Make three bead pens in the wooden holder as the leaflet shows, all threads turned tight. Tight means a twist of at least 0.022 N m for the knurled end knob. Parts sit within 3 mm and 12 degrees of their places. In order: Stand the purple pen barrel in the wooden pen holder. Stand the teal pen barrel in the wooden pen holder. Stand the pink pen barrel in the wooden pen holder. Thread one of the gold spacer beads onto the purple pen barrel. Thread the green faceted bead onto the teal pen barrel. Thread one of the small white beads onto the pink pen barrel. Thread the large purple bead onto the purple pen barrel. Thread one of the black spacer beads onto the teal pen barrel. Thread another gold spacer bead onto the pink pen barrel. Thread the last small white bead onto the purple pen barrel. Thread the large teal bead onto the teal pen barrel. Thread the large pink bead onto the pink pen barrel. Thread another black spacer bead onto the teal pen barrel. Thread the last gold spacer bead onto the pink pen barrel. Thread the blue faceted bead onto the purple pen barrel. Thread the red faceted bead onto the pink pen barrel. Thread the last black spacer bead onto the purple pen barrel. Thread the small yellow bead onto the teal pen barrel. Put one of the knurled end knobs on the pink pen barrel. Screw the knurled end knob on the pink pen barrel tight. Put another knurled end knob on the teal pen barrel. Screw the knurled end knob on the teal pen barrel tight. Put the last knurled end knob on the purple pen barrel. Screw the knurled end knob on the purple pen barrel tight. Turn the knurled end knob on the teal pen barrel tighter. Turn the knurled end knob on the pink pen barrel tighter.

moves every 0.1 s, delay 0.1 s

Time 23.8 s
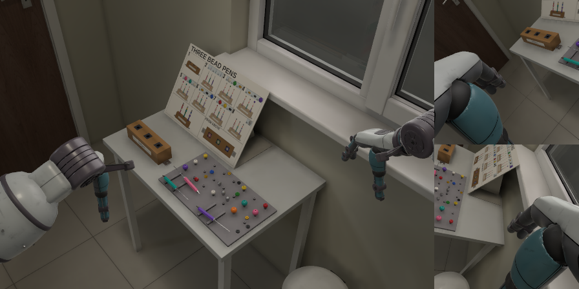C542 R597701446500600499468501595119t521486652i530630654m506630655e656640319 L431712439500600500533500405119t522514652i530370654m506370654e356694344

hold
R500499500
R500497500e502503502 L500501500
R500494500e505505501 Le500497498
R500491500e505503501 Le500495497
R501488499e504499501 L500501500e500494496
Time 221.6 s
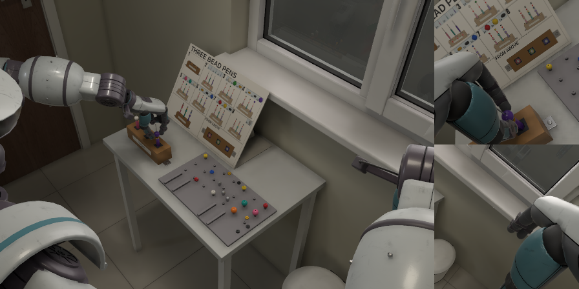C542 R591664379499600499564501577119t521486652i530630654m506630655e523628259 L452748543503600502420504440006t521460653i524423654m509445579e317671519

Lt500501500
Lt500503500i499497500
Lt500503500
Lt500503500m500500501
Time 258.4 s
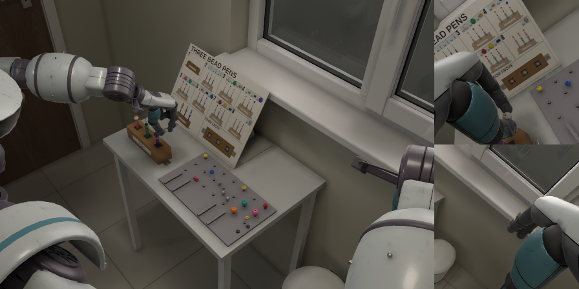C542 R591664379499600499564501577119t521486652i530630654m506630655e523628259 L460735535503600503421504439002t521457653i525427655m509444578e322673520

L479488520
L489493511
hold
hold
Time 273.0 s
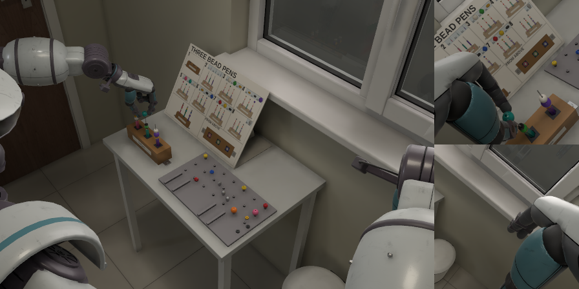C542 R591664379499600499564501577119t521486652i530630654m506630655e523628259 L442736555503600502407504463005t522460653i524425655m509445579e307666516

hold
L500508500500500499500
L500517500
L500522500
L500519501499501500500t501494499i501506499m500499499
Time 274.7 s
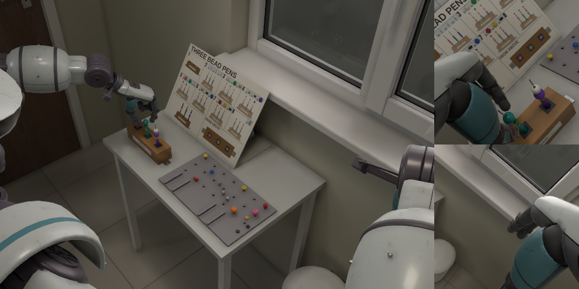C542 R591664379499600499564501577119t521486652i530630654m506630655e523628259 L442744555504600501407504464011t521465653i523419655m509446585e308670516

Lm500500503
Lm500500503
L500498500
L500488500m500500503e497493500
L501475500t500502500i500498500e496489500
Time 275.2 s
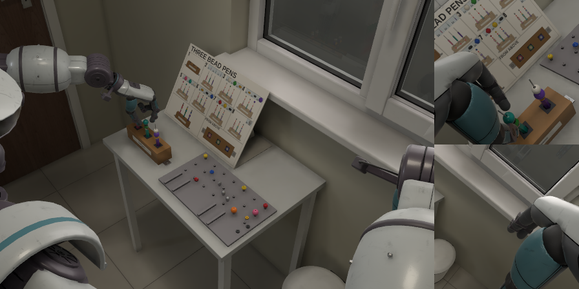C542 R591664379499600499564501577119t521486652i530630654m506630655e523628259 L442744555504600501407504464012t521465653i523419655m509446589e308670516

L504464497m500500503e498487501
L510461491500502500500
L524472480500504500500
L537487469500507500500
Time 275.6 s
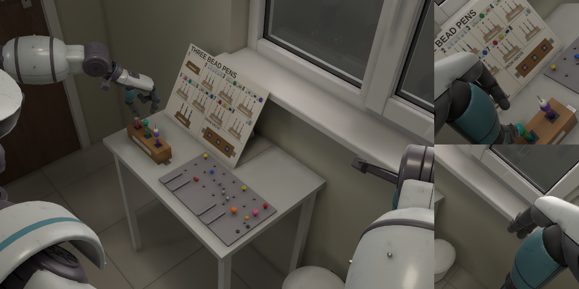C542 R591664379499600499564501577119t521486652i530630654m506630655e523629259 L443734555504600501407504464014t521466653i523417655m509446592e308665516

L544502463500508501500e533506512
L545508463500508500500e536506512
L543513464500508500500e538507511
L542516464500508500500
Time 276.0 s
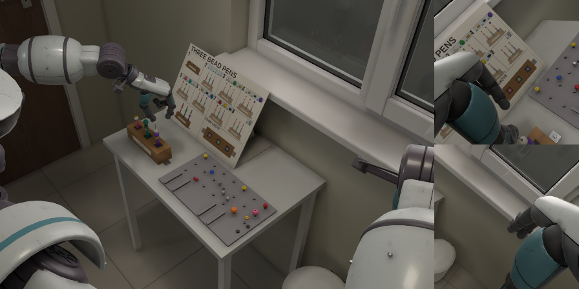C542 R591664379499600499564502577119t521486652i530630654m506630655e523628259 L458729542504600501404504473015t521467653i523417655m509446593e320667521

L542517464500508500500
L542518464500508500500
L542518464500508499500e541512505
L542518464500508499500
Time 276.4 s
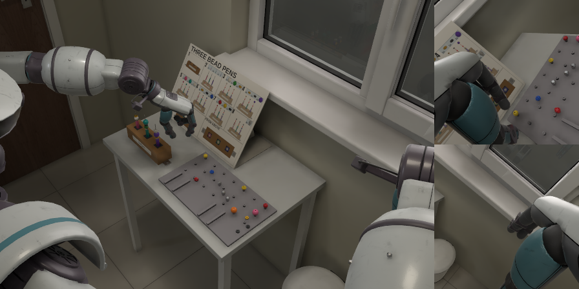C542 R591664379499600499564502577119t521486652i530630654m506630655e523629259 L477737526504600501401504485015t521467653i523417655m509446593e336672524

L542517464500508499500
L542517464500508500500
L542517464500508500500e545512498
L542518464500508500500e546511496
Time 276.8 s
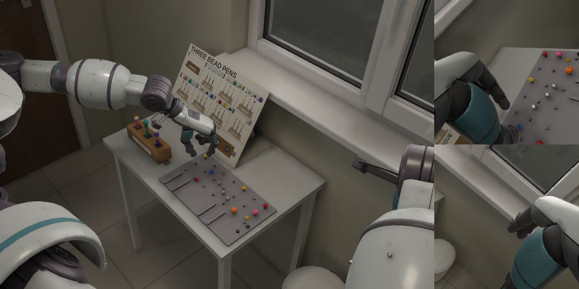C542 R591664379499600499564502577119t521486652i530630654m506630655e523629259 L494744511504600500400504496015t521467653i523417655m509446593e354678524

L542518464500508499500e545512494
L541518464500507499500e545512492
L541517464500507499500
L542516464501508499500
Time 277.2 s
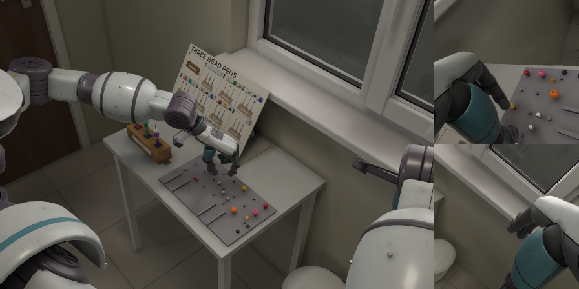C542 R591664379499600499564502577119t521486652i530630654m506630655e523629259 L511751496504600499400504507015t521467653i523417655m509446593e373682522

L542517464501508500500
L540516466500508500500e544510484
L533514472500506499500e537508485
L524510480500504499500e525505489
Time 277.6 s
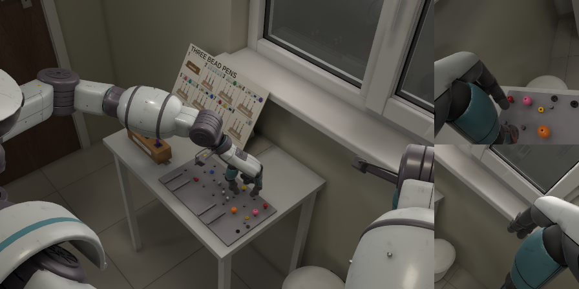C542 R591664379499600499564502577119t521486652i530630654m506630655e523629259 L528758481503600499402503519015t521467653i523417655m509446593e393687516

L512506489e513503494
L504501496500501499500e504502498
hold
hold
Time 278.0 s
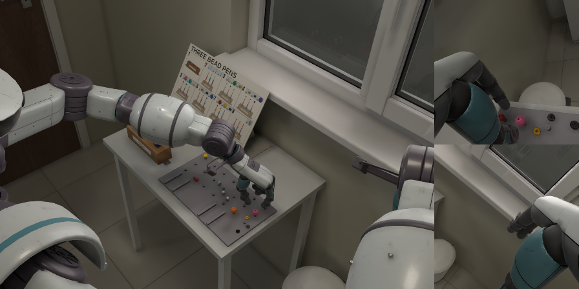C542 R591664379499600499564501577119t521486652i530630654m506630655e523628259 L535761476504600499403504523015t521467653i523417655m509446593e400689513

L499505497
L499510494
L499514494
L500514497
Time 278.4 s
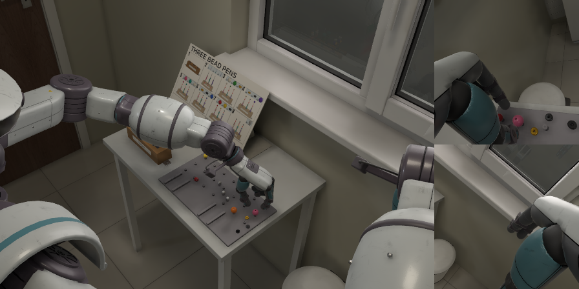C542 R591664379499600499564501577119t521486652i530630654m506630655e523628259 L535763475504600499403504523015t521467653i523417655m509446593e400690512

L499514499
L500513500
L500507500
hold
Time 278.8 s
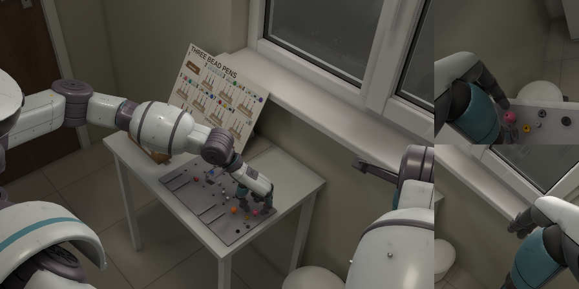C542 R591664379499600499564501577119t521486652i530630654m506630655e523628259 L534768474504600499403504523015t521467653i523417655m509446593e400693511

hold
L500500500t500499500i500501500
Lt500495500i500504500
hold
Li500504500
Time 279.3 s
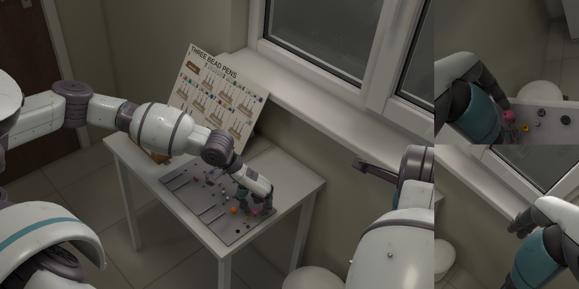C542 R591664379499600499564501577119t521486652i530630654m506630655e523628259 L534769474504600499403504523013t521465653i523418655m509446593e400694511

Lt500497500i500504500
Lt500497500i500504500
Lt500497500i501504500
Lt500499500i500499500
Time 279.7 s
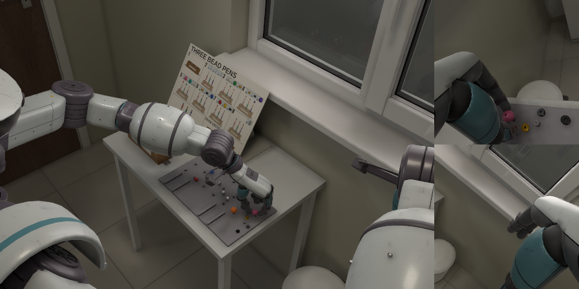C542 R591664379499600499564501577119t521486652i530630654m506630655e523628259 L534769474504600499403504523006t522461653i523422655m509446593e400694511

Lt500498499i500503499
Lt501495498i501507498m500500497
Lt501492498i502510497m500501496
hold
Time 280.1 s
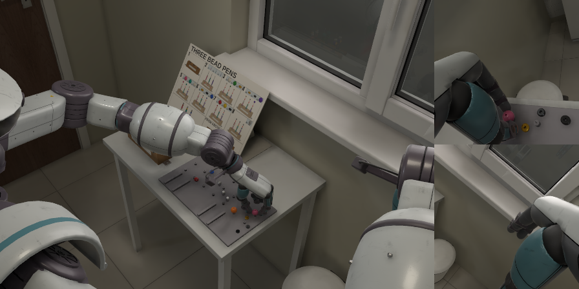C542 R591664379499600499564501577119t521486652i530630654m506630655e523628259 L534769474504600499403504523005t522460653i523423655m509446593e400694511

Li501508498m500500496
Lm500500496
Lm500500496
L500499500m500500496
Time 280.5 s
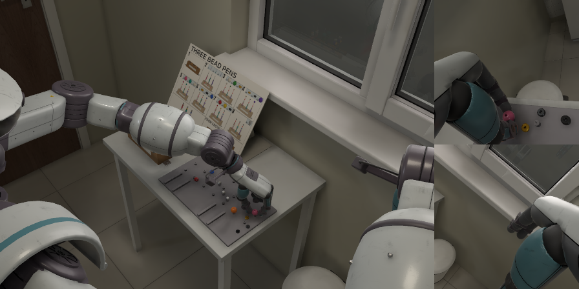C542 R591664379499600499564501577119t521486652i530630654m506630655e523628259 L534769474504600499403504523004t522460653i524424654m509446588e400694511

L500493500
L499486501m500500496
L496477504e496485507
L490473508m500499497
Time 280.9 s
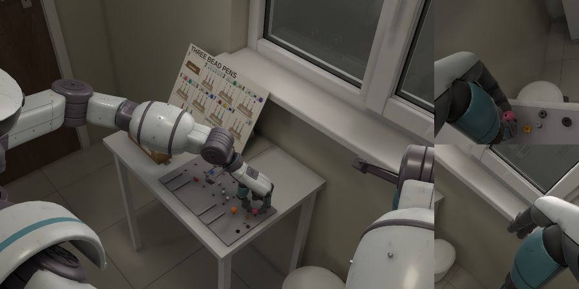C542 R591664379499600499564501577119t521486652i530630654m506630655e523628259 L534766474504600499403504523004t522460653i524424655m509446583e399693511

L479474520
L467481530500499501500
L461483537m500499499e458486517
L460484537500498500500e457485516
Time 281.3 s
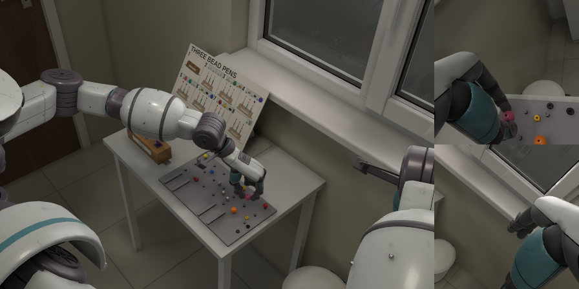C542 R591664379499600499564501577119t521486652i530630654m506630655e523628259 L527757481504600499403504522004t522460653i524424655m509445580e391687517

L461483537e457486513
L461484536499499501500e457487511
L461483536499499501500e458486509
L460484537e458488507
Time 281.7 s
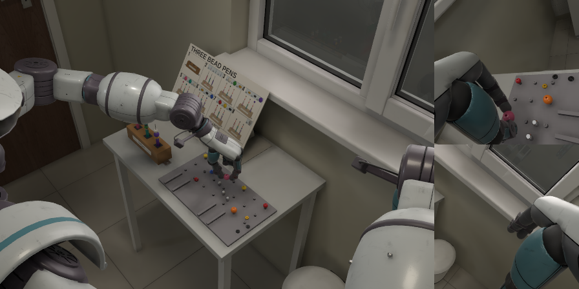C542 R591664379499600499564501577119t521486652i530630654m506630655e523628259 L511750496505600500402505520005t522460653i524424655m509445579e373681522

L461483537500498501500e458487505
L461484537e460488503
L461483536e461489501
L461483536500499500500e461489500
